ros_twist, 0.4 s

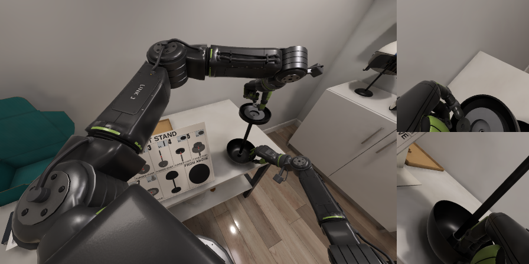R 571 68 49, 9 35 -93, 25 90 37, 0, tips 14 38 125, 23 50 124, 6 52 126, -10 43 56, -22 41 51. L 587 145 340, 0 -1 -100, -70 -71 0, 10, tips 18 -29 107, 18 -63 108, 6 -45 65, -10 -41 58, -22 -41 52. Base. Head 37 46. Camera 89 48 673, 55 41 -73, 60 -80 0

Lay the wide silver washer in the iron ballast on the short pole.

right_twist: {linear: {x: 0.000, y: 0.001, z: 0.000}, angular: {x: 0.00, y: 0.00, z: 0.00}}
right_gripper: {position: 0.000}
right_thumb: {thumb_x: 0.000, thumb_y: 0.000, thumb_z: 0.000}
right_index: {index_x: 0.000, index_y: 0.000, index_z: 0.000}
right_middle: {middle_x: 0.000, middle_y: 0.000, middle_z: 0.000}
right_ring: {ring_x: 0.000, ring_y: 0.000, ring_z: 0.000}
right_little: {little_x: 0.000, little_y: 0.000, little_z: 0.000}
left_twist: {linear: {x: 0.002, y: -0.012, z: -0.048}, angular: {x: 0.02, y: -0.01, z: -0.05}}
left_gripper: {position: 0.000}
left_thumb: {thumb_x: 0.000, thumb_y: 0.000, thumb_z: 0.000}
left_index: {index_x: 0.000, index_y: 0.000, index_z: 0.000}
left_middle: {middle_x: 0.000, middle_y: 0.000, middle_z: 0.000}
left_ring: {ring_x: 0.000, ring_y: 0.000, ring_z: 0.000}
left_little: {little_x: 0.000, little_y: 0.000, little_z: 0.000}
cmd_vel: {linear: {x: 0.000, y: 0.000}, angular: {z: 0.000}}
head: {pan: 0.00, tilt: 0.00}
